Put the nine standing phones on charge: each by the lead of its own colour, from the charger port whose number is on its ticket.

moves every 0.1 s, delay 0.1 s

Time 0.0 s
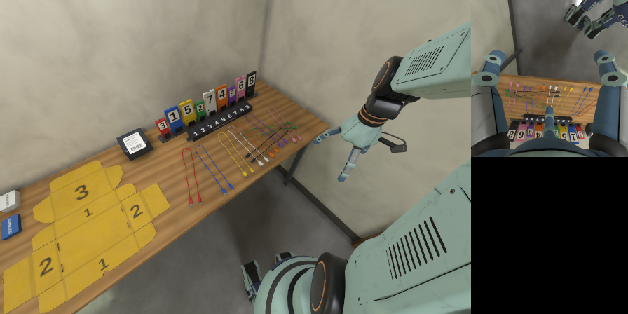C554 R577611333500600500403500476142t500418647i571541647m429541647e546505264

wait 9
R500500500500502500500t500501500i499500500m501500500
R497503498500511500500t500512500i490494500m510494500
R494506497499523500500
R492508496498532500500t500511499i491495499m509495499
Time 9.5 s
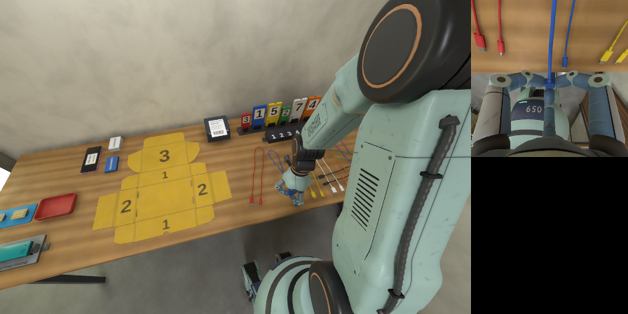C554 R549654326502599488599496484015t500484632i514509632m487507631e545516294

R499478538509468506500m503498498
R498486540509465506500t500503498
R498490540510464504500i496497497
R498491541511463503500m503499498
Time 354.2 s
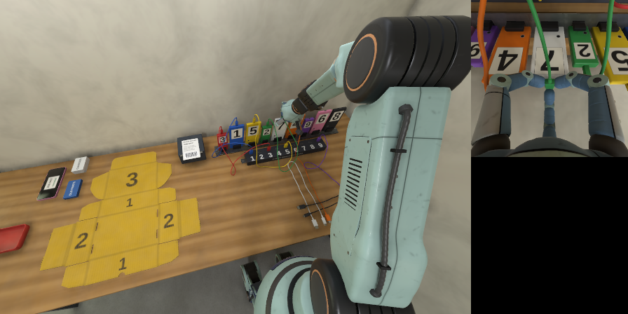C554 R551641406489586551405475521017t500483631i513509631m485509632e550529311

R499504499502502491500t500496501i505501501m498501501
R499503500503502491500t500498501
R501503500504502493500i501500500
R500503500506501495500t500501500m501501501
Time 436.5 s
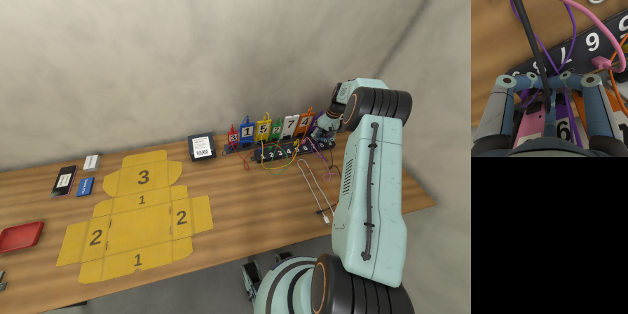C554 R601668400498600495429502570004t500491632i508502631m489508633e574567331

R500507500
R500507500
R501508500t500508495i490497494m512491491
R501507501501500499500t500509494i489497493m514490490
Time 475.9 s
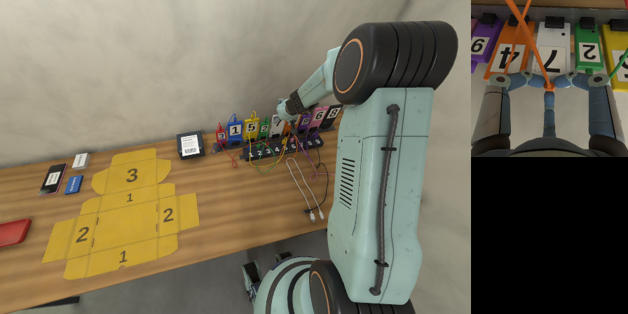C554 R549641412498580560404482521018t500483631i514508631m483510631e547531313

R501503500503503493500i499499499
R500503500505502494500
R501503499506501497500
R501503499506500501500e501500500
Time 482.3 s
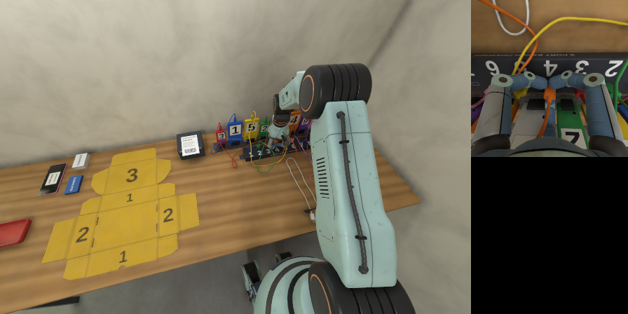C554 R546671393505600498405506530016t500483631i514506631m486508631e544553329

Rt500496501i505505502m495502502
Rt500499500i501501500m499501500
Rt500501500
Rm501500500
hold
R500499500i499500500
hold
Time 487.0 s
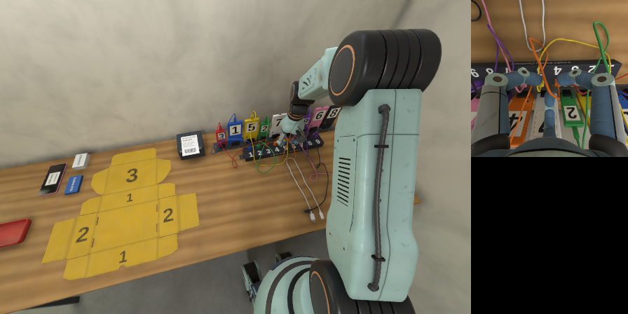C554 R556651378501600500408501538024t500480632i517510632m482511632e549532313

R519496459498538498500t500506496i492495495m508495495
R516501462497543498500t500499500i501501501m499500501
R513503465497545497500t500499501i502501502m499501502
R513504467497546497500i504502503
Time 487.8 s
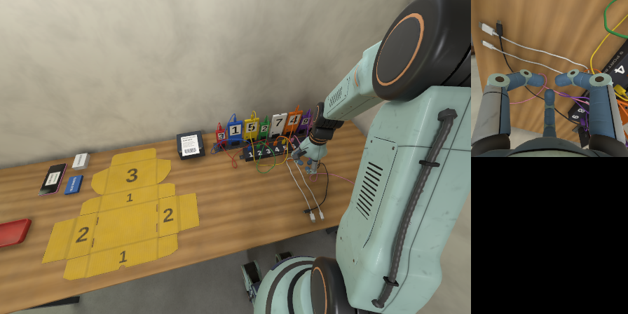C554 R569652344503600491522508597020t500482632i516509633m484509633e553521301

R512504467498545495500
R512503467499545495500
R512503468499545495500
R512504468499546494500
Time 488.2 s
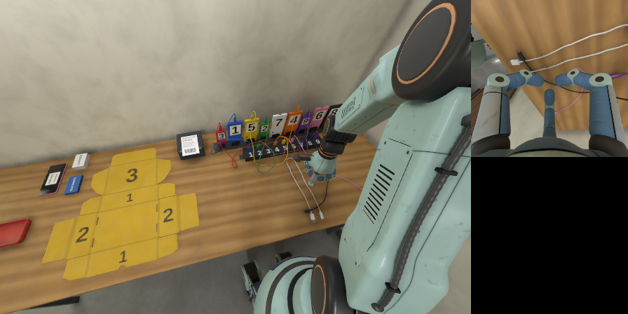C554 R574654331503599488573506568020t500482632i516509633m484509633e555518296

R512504468499546494500
R512503469499545494500
R512504469498544493500
R511507470498544493500
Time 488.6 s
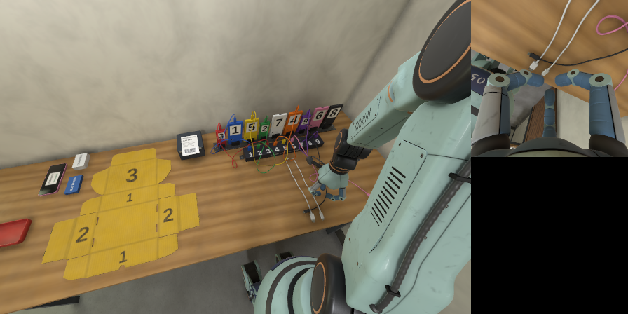C554 R580656316503599484600497498020t500482632i516509633m484509633e558517293

R509517475499538494500
R507527480499529495500
R504532488499517497500
R501529496
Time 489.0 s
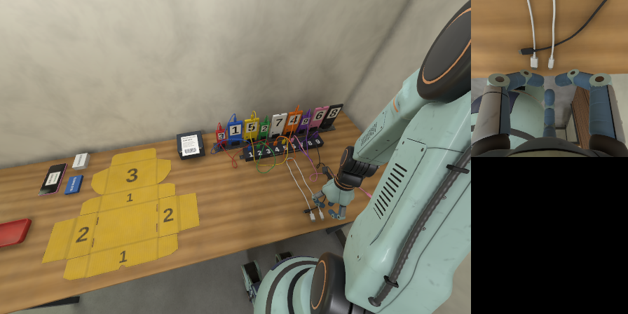C554 R582667308502598483592492462020t500482632i516509633m484509633e564522299

R500518500
hold
R500500500
hold
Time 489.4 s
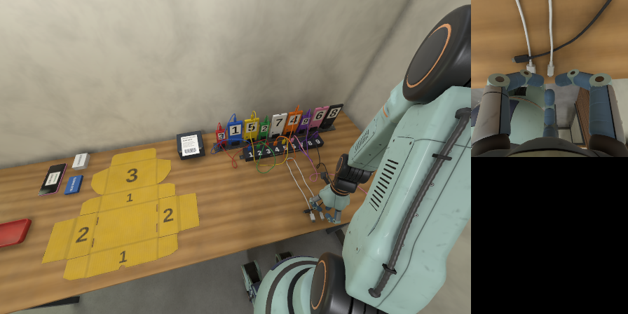C554 R582670309502598483592491463020t500482632i516509633m484509633e566525303

R500501500
R501509500500502500500
R501518499500503500500
R501520499500503500500
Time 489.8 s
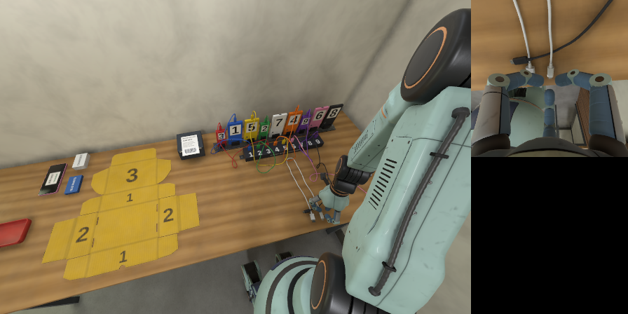C554 R582675308502598482591491460020t500482632i516509633m484509633e568528306

R501517500
R500513500
R500510500t500505500i496498500m504498500
R500506499t500502499i497499498m503498498
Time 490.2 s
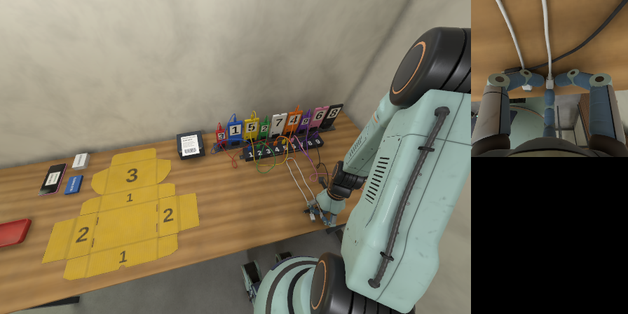C554 R582680308501598482591491459019t500483632i516509633m485509631e570533311

R501504499t500503498i495497497m505497498
R501504499t500503498i495497497m505497499
R500503498i496498498
hold
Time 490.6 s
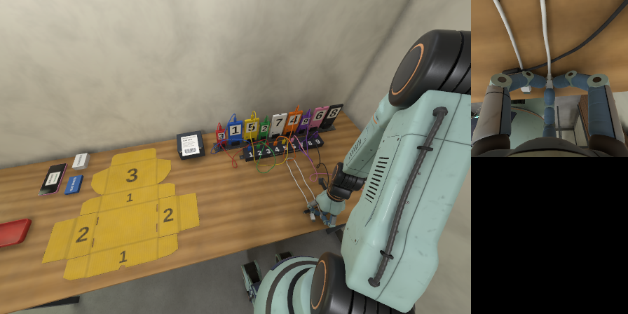C554 R583680308501598483591491459010t500486631i512507631m491505627e570533311

R500501499500501500500t500503499
R500501499i496498498
R500501499500500500500
Rt500503499i496497498m500500503
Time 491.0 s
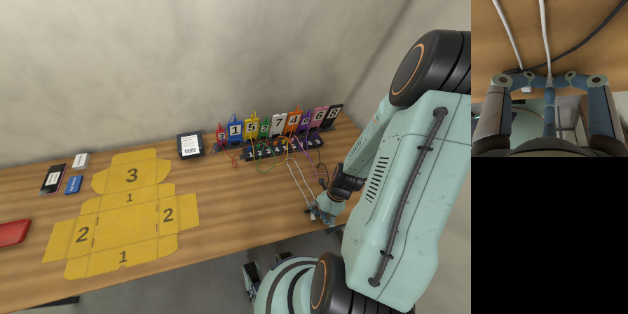C554 R583680308501598483591491459009t500486632i512508631m492505627e571533311

hold
hold
hold
R500493499
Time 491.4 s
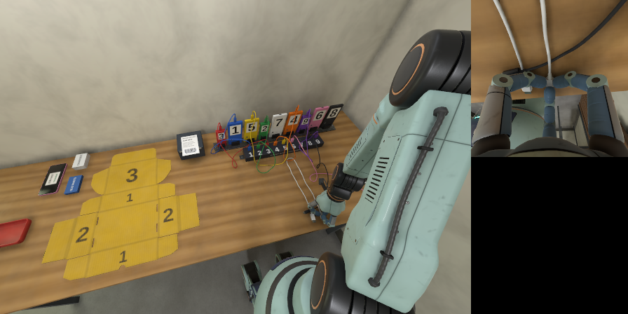C554 R583680307501598483591491459007t500487632i512508632m493504628e571533311

R500484499
R500474500
R500465501t500502499i497497498m499500501
R499455504501496501500i498497498
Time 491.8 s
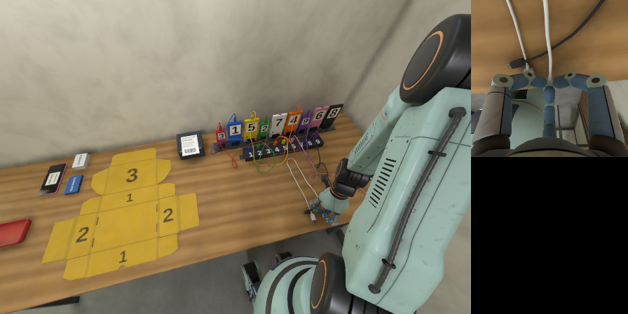C554 R583670307502599483591491459008t500487632i512508632m492505629e566525302

R497448509502490502500
R493455522505478503500m499501501
R489467534508466504500
R486477541510459504500
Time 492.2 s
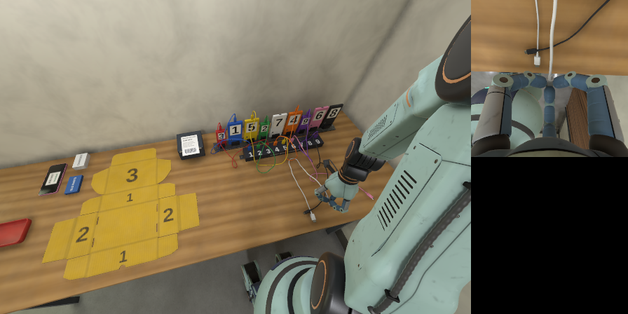C554 R580651317502600491599497489008t500487632i512508632m492505629e557513287

R486484542511457503500
R486486543511456501500
R486487542511457500500
R487487542511458499500
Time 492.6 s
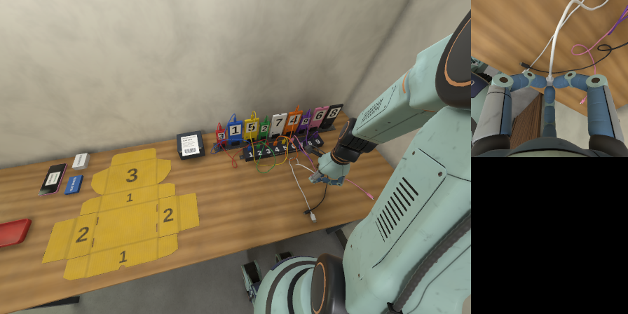C554 R573644337500600510582494557008t500487632i512508632m492505630e553512284

R487486543511458498500m499500501
R486486543511458496500
R486487542511458494500
R486487542511459493500
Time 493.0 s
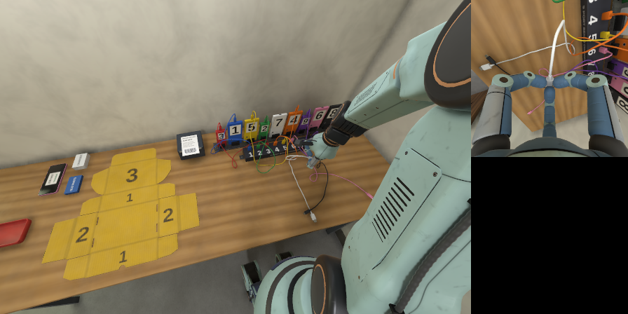C554 R567638354497597522539480590008t500487632i512508632m492505630e552512286

R486487542512459492500
R487487542512460491500
R486487543513461489500
R486487543513461488500i498498499
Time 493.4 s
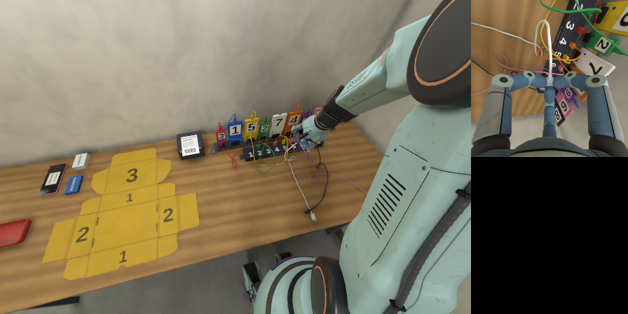C554 R560632375492592538472462588008t500487632i512508632m492505630e551514290

R486486543513462486500
R487486542514463485500
R486487543514463484500
R486489543514465483500t500501500
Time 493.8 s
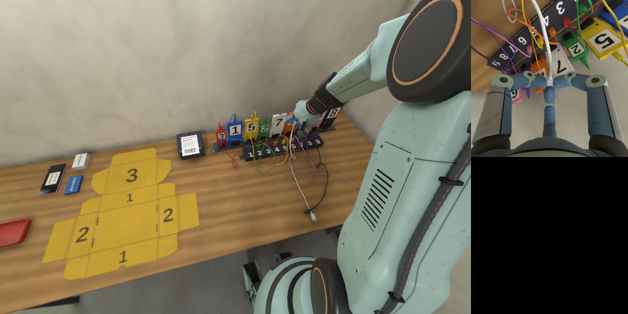C554 R555626392489587548427460556009t500487632i511508632m492505630e550518296

R486494542513468484500i499499499m499501501
R488508537510477488500
R491523531507486492500i500499499m499501501
R494530523504493496500m498501501
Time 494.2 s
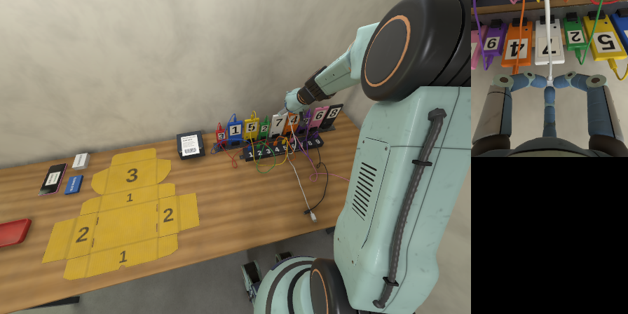C554 R550629409486582556407470521009t500487633i512508633m491506631e550525306

R496529516
R498517508t500500499
R499506502i499499499
Rt500501499i497498499m501499500
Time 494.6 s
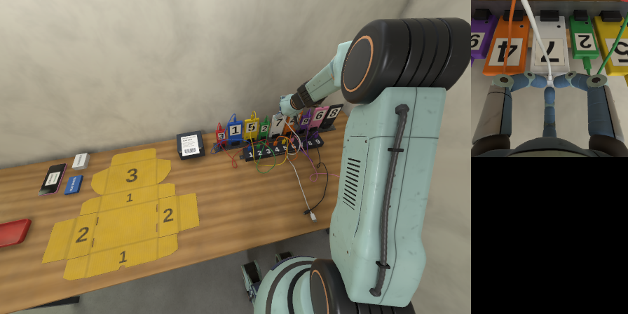C554 R549637413486581557406471518011t500486632i512508632m489506631e550530312

Rt500502499
hold
Ri498498498
hold
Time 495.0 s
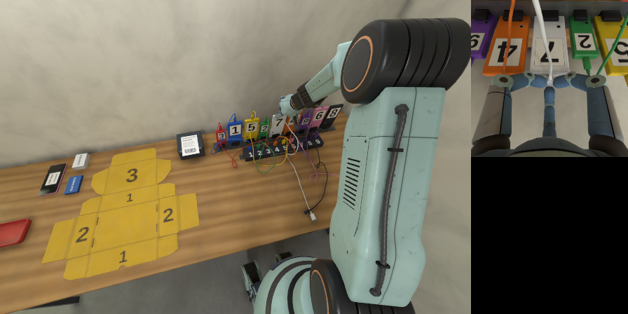C554 R549637413486581557406471519009t500486632i511508633m490505631e550530312

hold
hold
hold
hold
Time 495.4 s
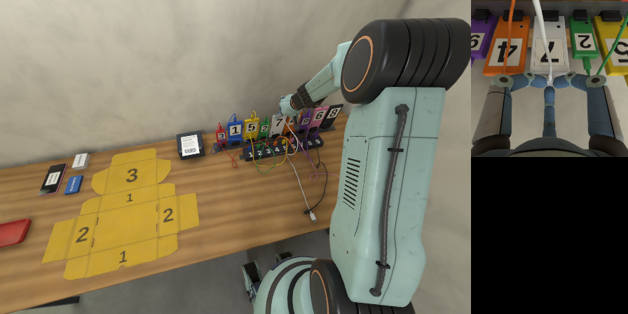C554 R549637413486581557406471519009t500487632i511508632m490505631e550530312

hold
hold
Ri499498499
hold
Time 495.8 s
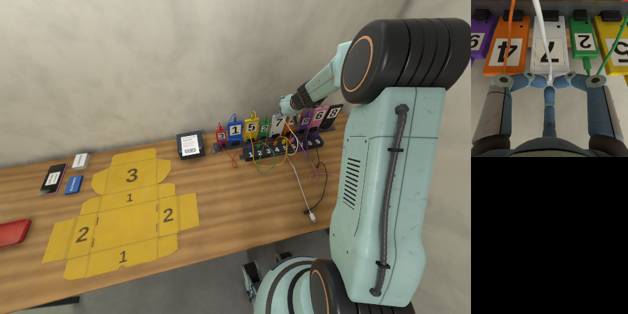C554 R549637413486581557406471519009t500487632i511508632m490505631e550530312

Rm499500501
Rt500501500
R500500500499500500500
R500502500495499500500m500501500
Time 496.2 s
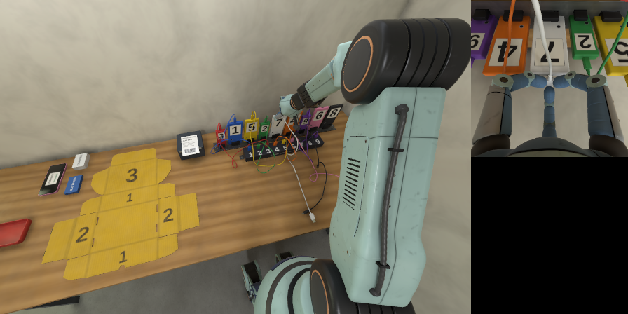C554 R549637413486581557406471519010t500486633i512508632m490505632e550530312

R500504500490499499500i499499499m499501500
R500506500489500497500i500499499
R500506500491501496500
R500505500
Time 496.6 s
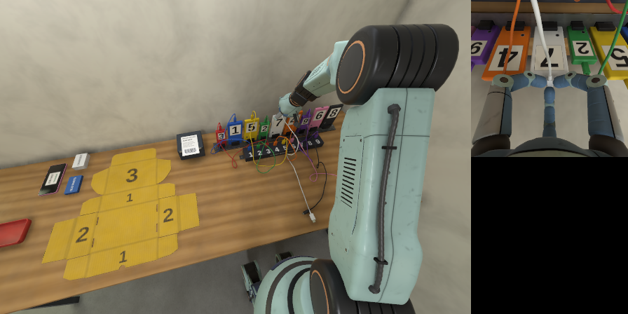C554 R549640413489589544405477523011t500487633i512508632m489506632e550533315

R500505499i499499500
R500505499t500499500
R500506499500500499500t500498500i501501500m499500500
R500507498500501496500t500496500i504502500m498501500
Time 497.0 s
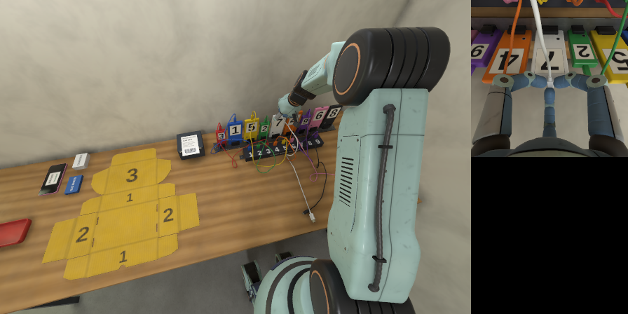C554 R549640413490589544405478523012t500486632i512509632m488507631e549534316

R500506498501502494500t500497500
R500506499504503491500
R500506499507503490500i500499500m500500502
R499505499508502492500i499499500
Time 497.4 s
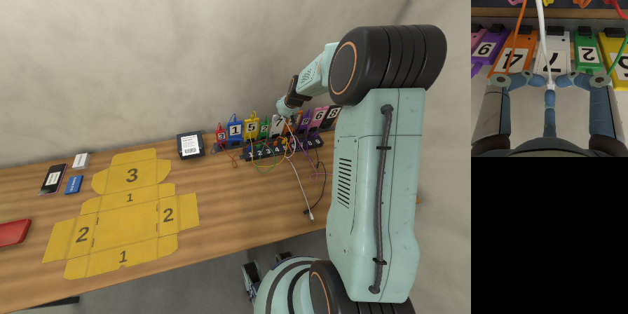C554 R550641413503585552404488525018t500483632i515510632m486509630e546532314

R500505500508502495500m500499503
R500505500508501498500m501499503
R499506500508498502500m501499504
R501505500508497505500
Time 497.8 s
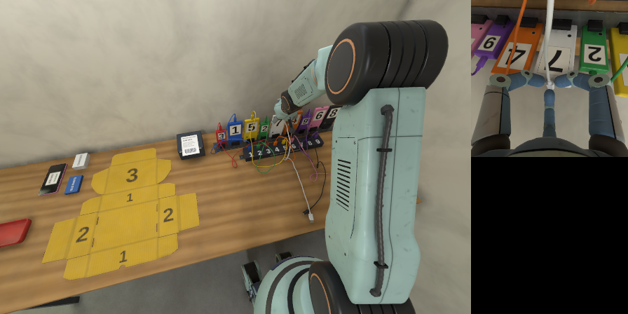C554 R549641413504579561404487524017t500483632i514509632m485507630e545531313

R503505501505498506500
R502505501503498507500
R501506501501497508500m500500503
R501506501501496510500
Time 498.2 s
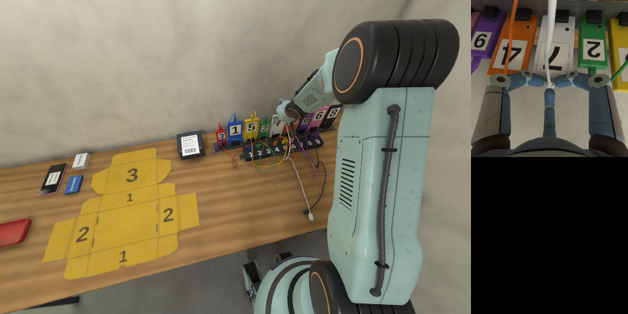C554 R549641413494575566405475519017t500483632i514509632m486508632e548531313

R501506501502495511500i500499500m500500502
R500506500505497508500t500502499i497498499m503498499
R500505501507499504500t500504498i496497498m505497497
R500504501505500501500t500503498
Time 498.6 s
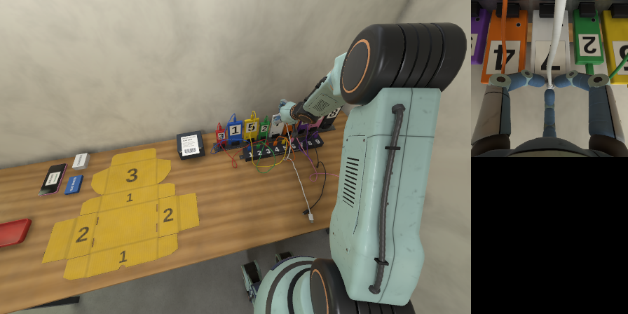C554 R549641413482568572408463512015t500485631i513507631m484509632e551532314

R500502501
hold
R500501501t500501500
R500500500
